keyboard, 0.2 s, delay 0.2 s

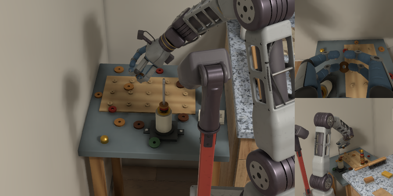R -65 944 1272, -68 73 7, 9 -1 100, 9, tips 19 -16 129, 18 8 128, -18 18 131, -18 -18 131. Camera 1118, -1 64 77, 100 2 0

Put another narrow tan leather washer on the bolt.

> d17 r23 s31 q3 j1
